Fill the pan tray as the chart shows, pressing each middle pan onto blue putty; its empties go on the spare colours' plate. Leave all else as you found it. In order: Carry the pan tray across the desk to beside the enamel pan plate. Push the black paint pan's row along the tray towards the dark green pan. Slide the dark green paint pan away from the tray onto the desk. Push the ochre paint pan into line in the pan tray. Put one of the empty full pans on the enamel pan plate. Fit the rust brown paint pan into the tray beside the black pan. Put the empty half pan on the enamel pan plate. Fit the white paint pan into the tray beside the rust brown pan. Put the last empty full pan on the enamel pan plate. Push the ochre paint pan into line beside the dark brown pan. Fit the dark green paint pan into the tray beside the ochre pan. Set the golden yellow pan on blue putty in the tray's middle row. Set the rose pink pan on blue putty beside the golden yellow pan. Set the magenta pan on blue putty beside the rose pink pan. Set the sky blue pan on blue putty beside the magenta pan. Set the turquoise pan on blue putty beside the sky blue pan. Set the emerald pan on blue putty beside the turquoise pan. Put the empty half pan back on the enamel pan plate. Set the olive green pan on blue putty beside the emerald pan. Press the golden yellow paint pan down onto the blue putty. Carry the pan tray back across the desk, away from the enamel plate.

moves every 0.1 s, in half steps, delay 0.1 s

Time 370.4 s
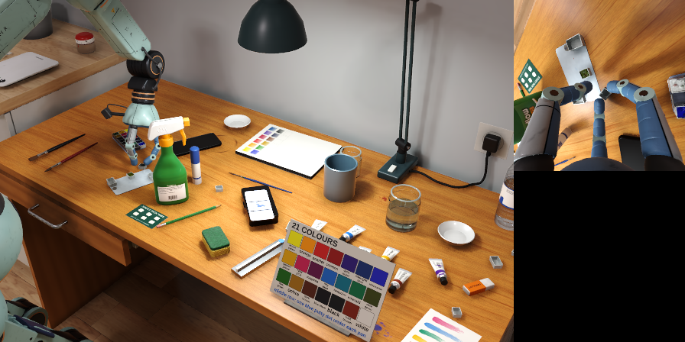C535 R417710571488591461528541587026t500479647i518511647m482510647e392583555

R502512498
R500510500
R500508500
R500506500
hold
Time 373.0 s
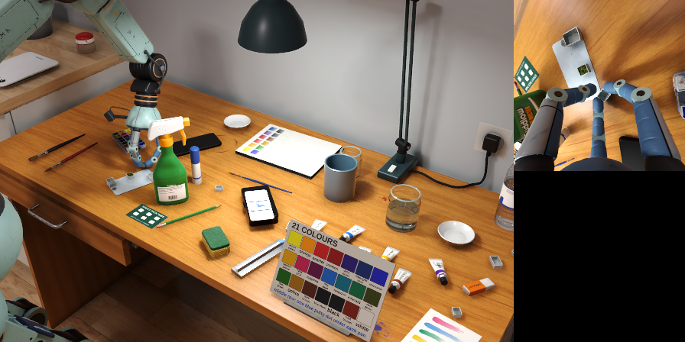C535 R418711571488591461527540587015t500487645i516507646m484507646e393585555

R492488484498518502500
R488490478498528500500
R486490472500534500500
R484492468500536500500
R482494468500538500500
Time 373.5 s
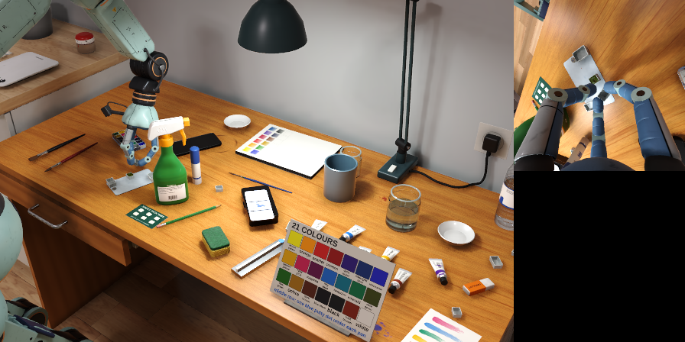C535 R415707566479591465546541579015t500487645i516507646m484507646e393580551

R482498468500538500500
R482500468500536500500
R484500470500534500500
R486502472500532500500
R488504478500524500500
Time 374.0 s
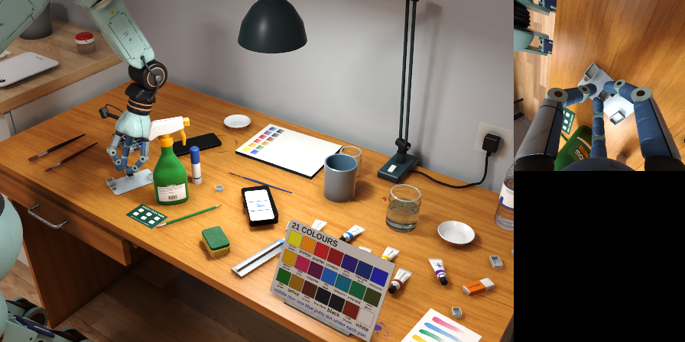C535 R410707557469591474570541558015t500487645i516507646m484507646e396575545

R492504486500516500500
R496502494
R498500498500502502500
hold
hold
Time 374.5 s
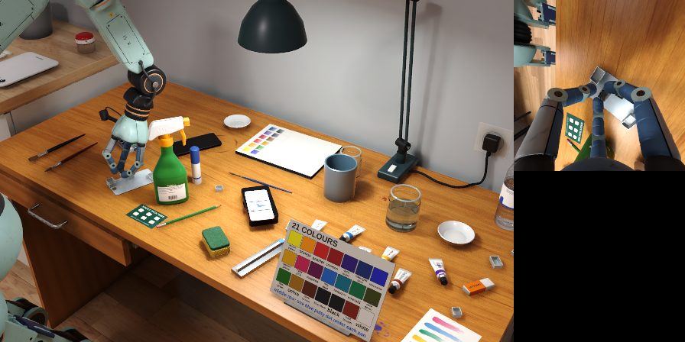C535 R408707555466591477576541550015t500487645i516507646m484507646e397574543

hold
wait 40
R498510498
R494518494500498498500
R496520496
R498516500500498500500
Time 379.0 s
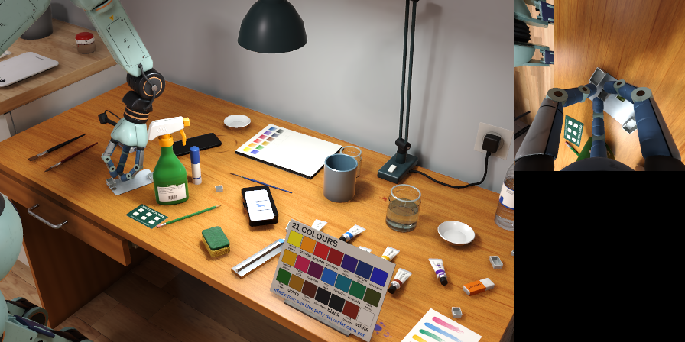C535 R408710554466591477576541551015t500487645i516507646m484507646e397575543

R500514500
R500512500
hold
R500502500
hold
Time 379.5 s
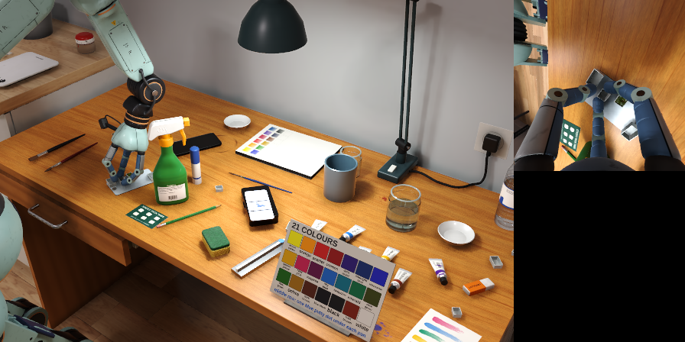C535 R408713554466591477575541552015t500487645i516507646m484507646e398578544

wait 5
R498498500t500499500i497500499m503501499
Rt500495501i500502500m500502500
R500496498t500493502i502503501m498504501
R500490498i502503501m498503501
R500486500t500496501i502502501m498503501
R500490500i501501500m499501500
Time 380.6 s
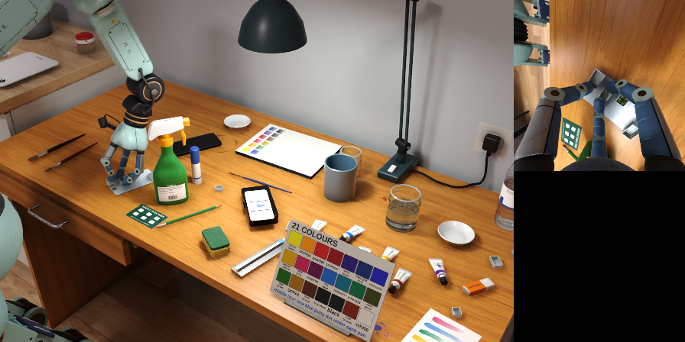C535 R407712554466591477575541552023t500481647i517510647m483510647e398577544

R500496500
hold
hold
R504492516500496500500t500502499i499499499m501499499
R508486532500492500500t500505498i494497498m506496498
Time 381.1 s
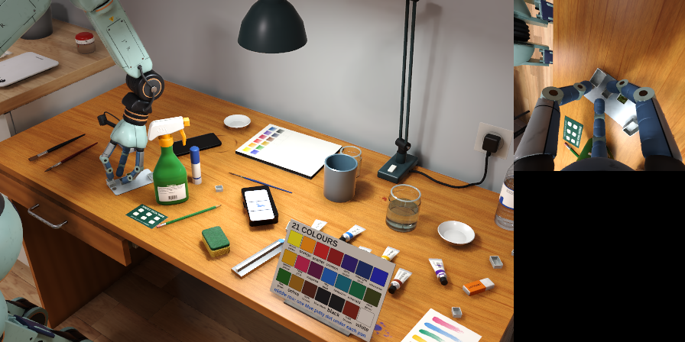C535 R407710554466591477575541552026t500479647i518510647m482511647e397576543

R510490534500490500500t500501500i499500500m501499500
R510498528500492500500t500503499i496498498m504498498
R504500518t500498501i502501501m498501501
R500500506500498500500
R500500500
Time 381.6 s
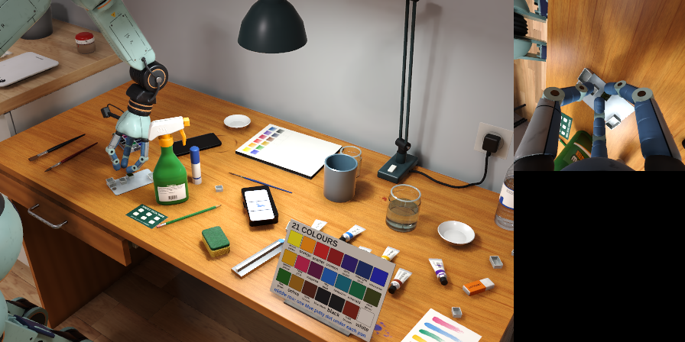C535 R409708561468591474572541557019t500481646i515509645m485509645e396577546

hold
R502502498
R508504494
R512506488
R508510490
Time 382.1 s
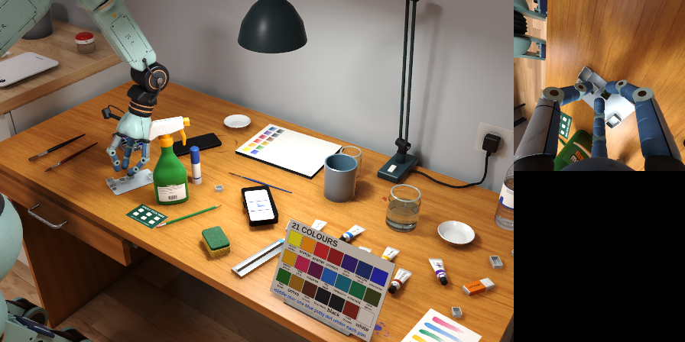C535 R410709560468591474571541557022t500480646i517510646m484509646e396578546

R502512496
R500510500
R500508500
R500506500
hold
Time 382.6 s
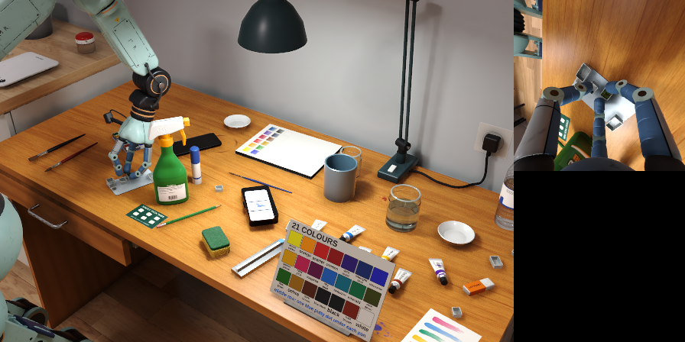C535 R411712559468591474571541557022t500480646i517510646m484509646e398580546

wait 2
Rt500505500i496498500m504498500
R502502502
Rt500505500i496498500m504498500
Rt500505500i501500500m500501500
Rt500502499i496498498m505498498
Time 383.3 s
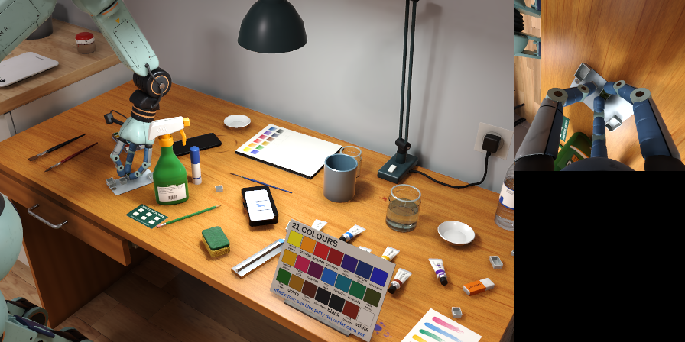C535 R411712560468591474571541557016t500485646i515508647m485508647e398580546

Rt500503497i493497496m508497496
R502500502t500502498
Rt500503498i493497497m507497497
Rt500502500
R500496500
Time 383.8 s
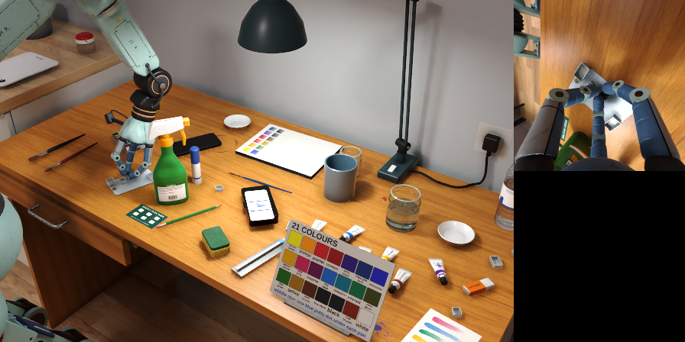C535 R412712560468591474571541557010t500489644i514506645m487505646e398580546

R500484500
R502474502
R518472514496498502500
R538470526494496504500
R556462540490496506500
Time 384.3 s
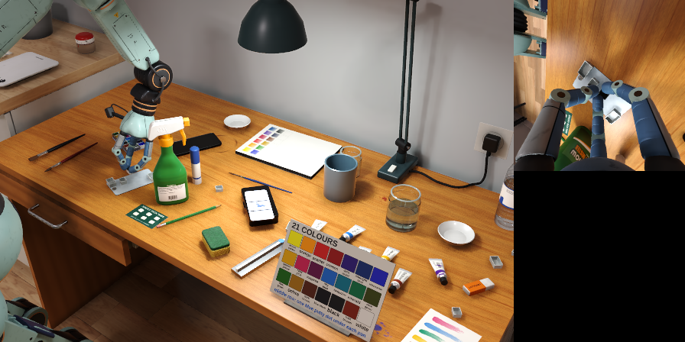C535 R413707561468591473571542557009t500490644i513505645m487504646e397578546

R570454546488494506500
R582448544488490504500
R588448538490488504500
R592448528492484502500
R598450516494480500500
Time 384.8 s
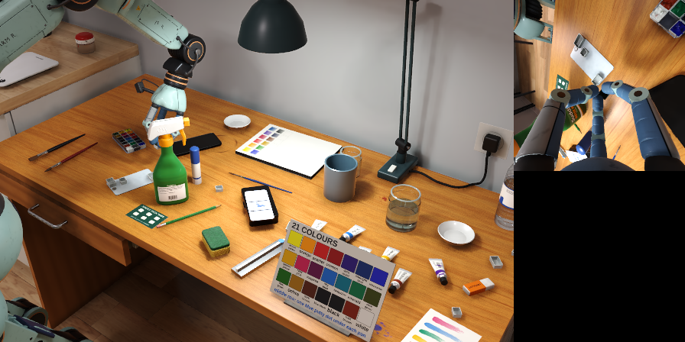C535 R433694572466586462564550558008t500490644i513505645m487504646e402589549

R598454498496474498500
R598460478500470496500
R590468458506466494500
R584476442508464492500
R580484430508464492500
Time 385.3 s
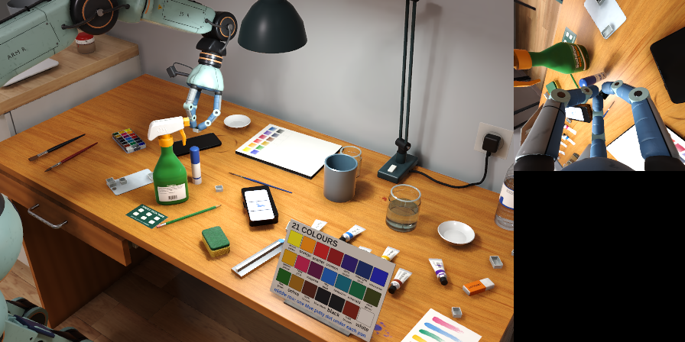C535 R459682569478587455549550571008t500490644i513505645m487504646e409599546

R578492424506464494500
R578500422502466498500
R576508424494472500500
R572524424482478500500
R564538426472486500500
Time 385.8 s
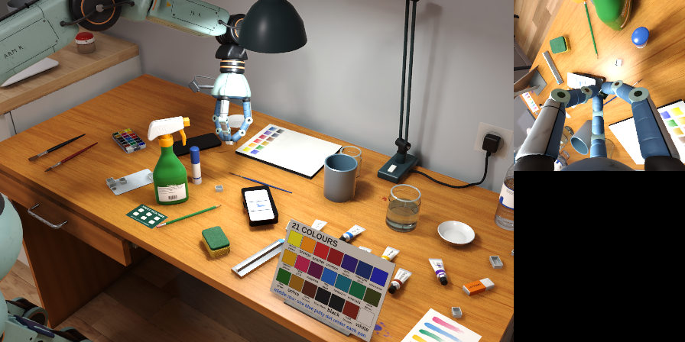C535 R481681549495588453526546585008t500490644i513505645m487504646e414595537

R556548424472490500500
R550552420478492500500
R544548412490490502500
R542542406504488504500
R540538402516486504500
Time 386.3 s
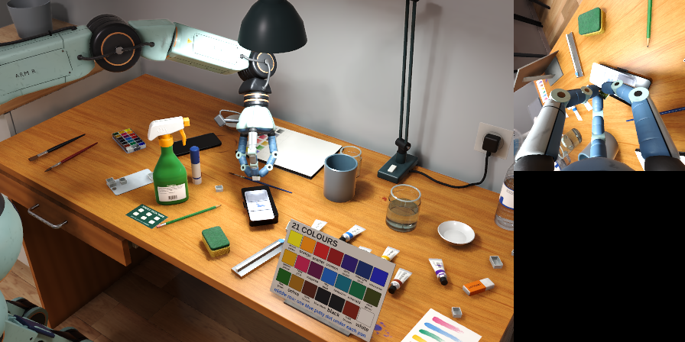C535 R497692526500578437516562577008t500490644i513505645m487504646e423614531

R538536404522484506500
R534530408524484508500
R528524420524486508500
R520516440520490506500
R514510460514494504500
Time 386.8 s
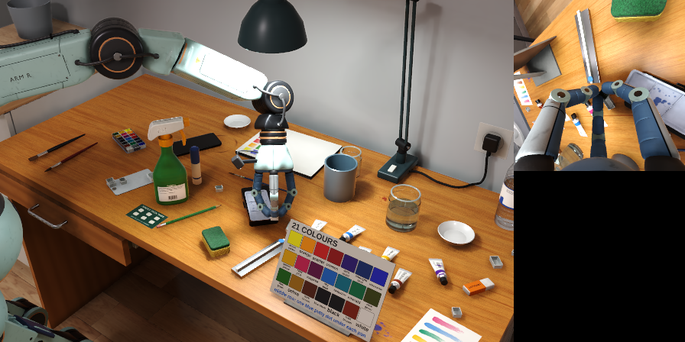C535 R507702501501588453501547588008t500490644i513505645m487504646e429609514

R508506480
R502502494502498500500
hold
hold
hold
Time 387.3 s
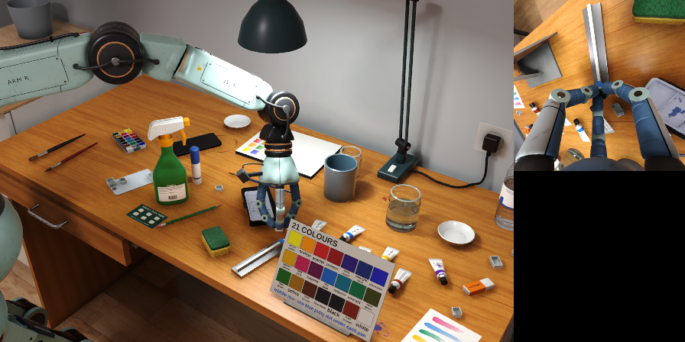C535 R509703496501591459497541591008t500490644i513505645m487504646e430609509

hold
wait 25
R504512482
R508522466
R506522472
R502514490
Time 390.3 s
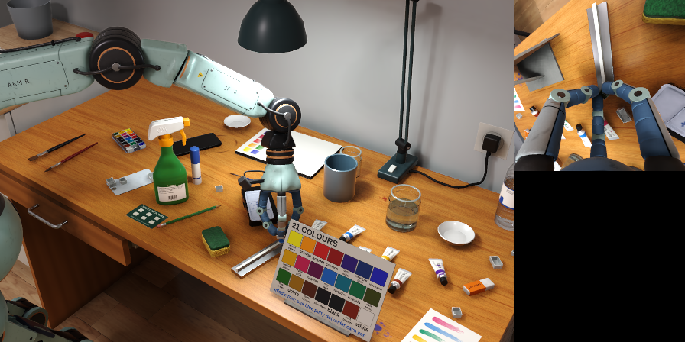C535 R510706491501591459497541591008t500490644i513505645m487504646e431611507

R500508500
R500506502
hold
hold
R500496500
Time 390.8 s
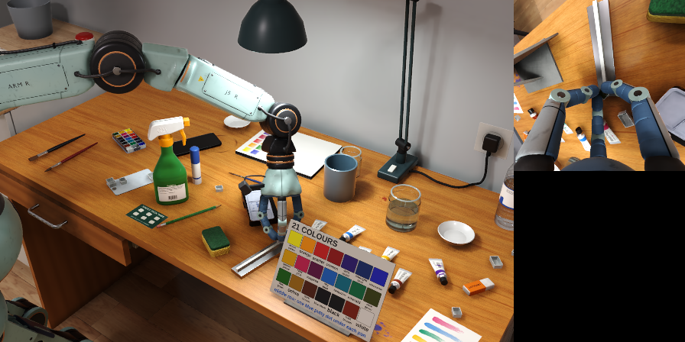C535 R510708491501591459497541591008t500490644i514504645m488503645e431613506

R500488502498500500500
R502482518494496502500
R502478540488490502500
R500472562480484504500
R498464578476480504500
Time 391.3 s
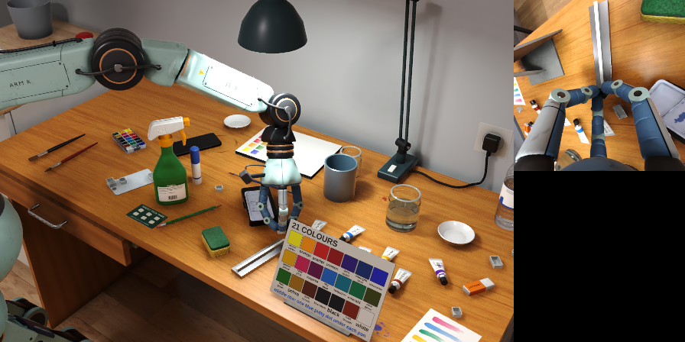C535 R510704497503588453492547588008t500490644i514504645m488503645e430613509

R492462588476478504500
R486460596476476502500
R476460600480476502500
R466466596486478502500
R458470592494480502500
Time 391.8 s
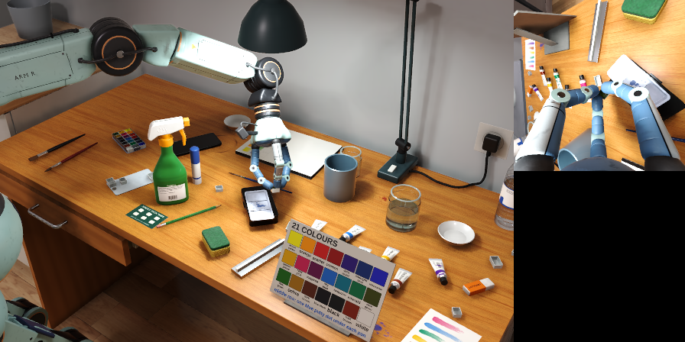C535 R506692522512577438473563573008t500490644i514504645m488503645e425613527

R450474590500480504500
R440478586504482506500
R434484582510484508500
R428488580512486508500
R424490576510488510500
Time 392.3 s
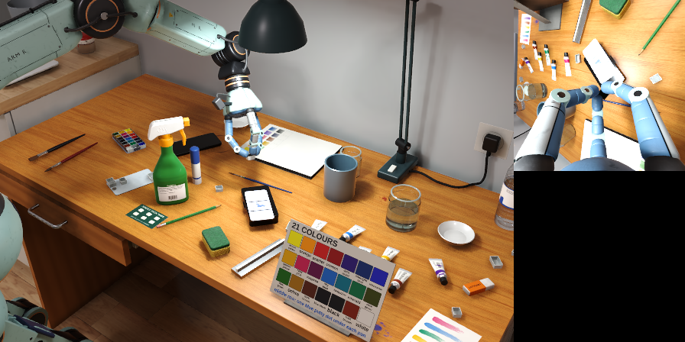C535 R490687546520580443457559568008t500490644i514504645m488503645e414598539

R422494572508490510500
R420498568506494510500
R416506566500496510500
R412512560496498510500
R410518554494500510500
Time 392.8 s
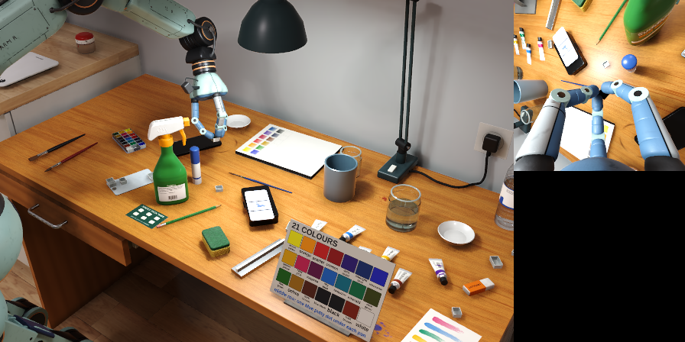C535 R468686566517583447448553567008t500490644i514504645m488503645e403589548

R408524550494502508500
R408528546496502508500
R410530546500502508500
R412532548504500508500
R410534548506500508500
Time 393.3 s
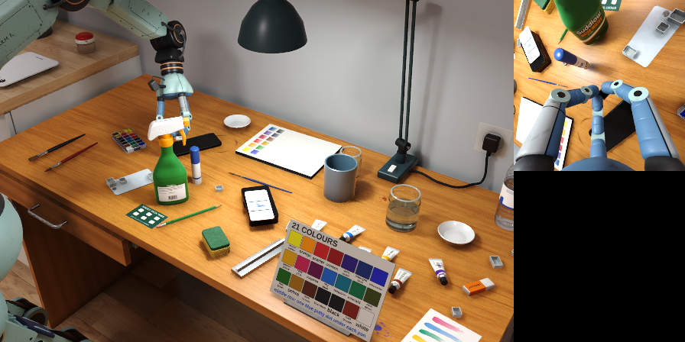C535 R442694579511583445444551566008t500490644i514504645m488503645e394590557

R410536548508500508500
R412536548508500508500
R420532542508500506500
R430528538510500506500
R446522528508500506500
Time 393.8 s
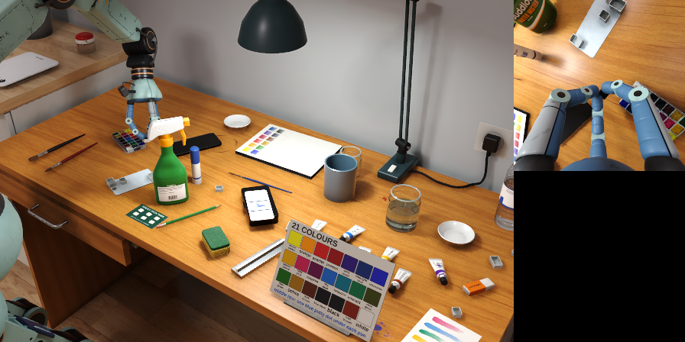C535 R418703592506587451441543568008t500490644i514504645m488503645e384592565

R462516520506500504500
R480510512
hold
hold
hold
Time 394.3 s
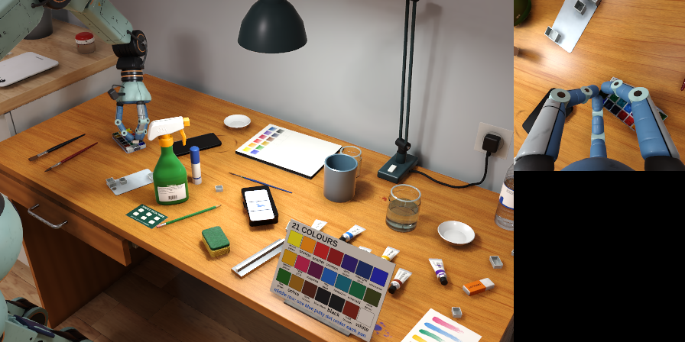C535 R411706596504589454440539570008t500490644i514504645m488503645e380592567

hold
hold
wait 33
R498504504494498496500
R496508506488498492500
R494510508488498492500
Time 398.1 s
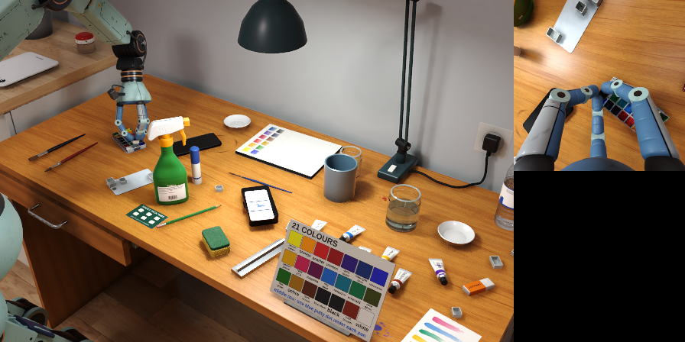C535 R411707596506587451440543568008t500490644i514504645m488503645e380594567

R494510508488498490500
R496510506484498490500
R496510504486498488500
R496508502498498482500
R496504498510496478500
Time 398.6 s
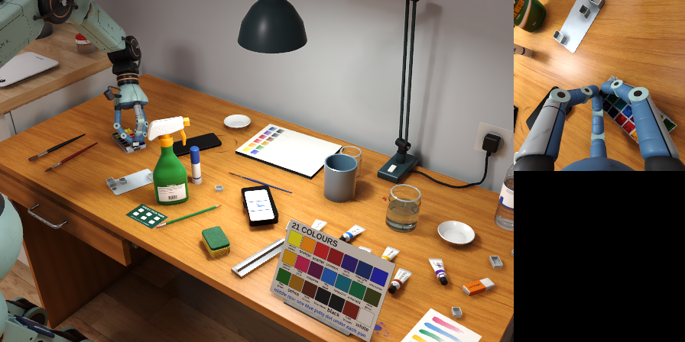C535 R410709598516580442445556562008t500490644i514504645m488503645e377603572

R494502498516494480500
R496502498518496486500
R498504494524498498500
R502504492528498508500
R502504492524500508500
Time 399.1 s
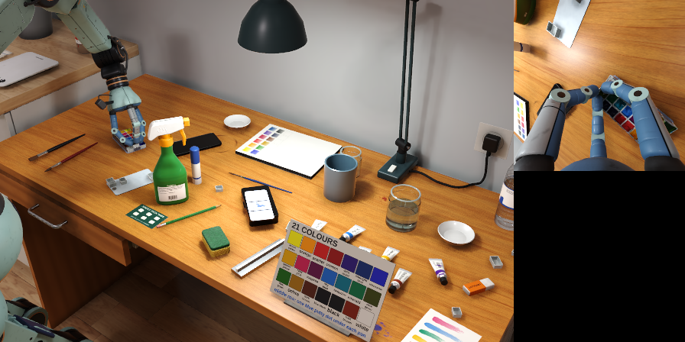C535 R410710597526586457449550570008t500490644i514504645m488503645e373593570

R502504494516500504500
R500502498508500502500
hold
hold
hold
hold
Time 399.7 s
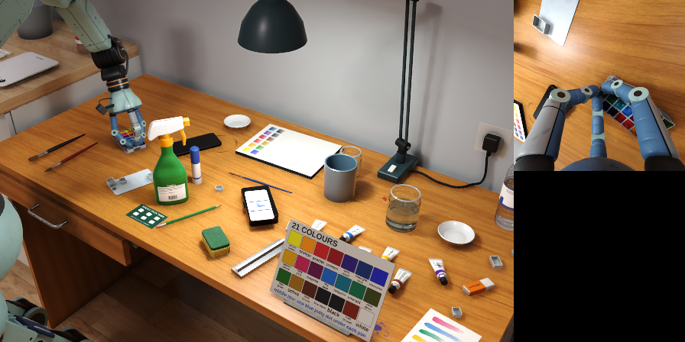C535 R410711596524591466447541574008t500490644i514504645m488504645e375586566

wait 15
Ri493500498
Rt500495501i498502499m502503499
Rt500487502i506507501m494507501
Rt500483502i510509501m489510501
R502502500t500486501i511509501m487510501
Ri512509502m487509502
